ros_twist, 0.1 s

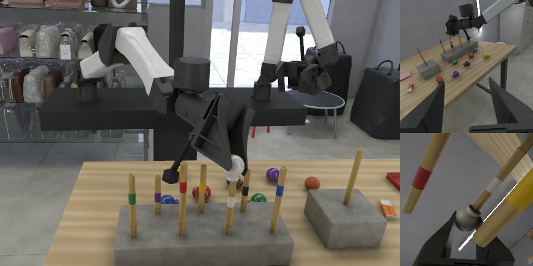R 744 5 982, 94 35 1, -31 83 -47, 33. L 248 306 1002, 72 -66 -21, -68 -72 -11, 75. Camera 1199 -141 1252, -89 18 -41, 17 98 5

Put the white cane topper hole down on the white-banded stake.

right_twist: {linear: {x: 0.005, y: 0.002, z: 0.016}, angular: {x: 0.06, y: -0.12, z: 0.00}}
right_gripper: {position: 0.023}
left_twist: {linear: {x: 0.000, y: 0.000, z: 0.000}, angular: {x: 0.00, y: 0.00, z: 0.00}}
left_gripper: {position: 0.075}
